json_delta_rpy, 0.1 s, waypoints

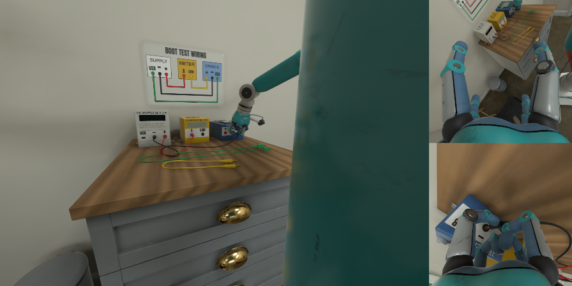R 401 -714 36, 37 -28 -89, 60 80 0, 6, tips 0 -12 111, 8 0 74, 0 8 111, -4 0 74. L 384 127 428, 26 -79 -55, -87 -45 23, 126, tips 0 73 123, 73 0 123, 0 -73 123, -73 0 123. Base. Head -58 13. Camera 127 -79 156, 52 -83 -23, -85 -53 0

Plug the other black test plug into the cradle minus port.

{"right": {"position": {"x": 5.9, "y": -5.7, "z": 0.0}, "grip": 0.00, "thumb": {"thumb_x": 0.0, "thumb_y": 7.8, "thumb_z": -6.0}, "index": {"index_x": 65.6, "index_y": 0.0, "index_z": 48.5}, "middle": {"middle_x": 0.0, "middle_y": -10.7, "middle_z": -7.5}, "ring": {"ring_x": -71.0, "ring_y": 0.0, "ring_z": 48.0}}, "left": {"position": {"x": 0.4, "y": -0.1, "z": -0.1}}, "base": {"forward": -0.3, "left": 0.0, "turn_left": 0.0}, "head": {"pan": 0.1, "tilt": 0.0}}
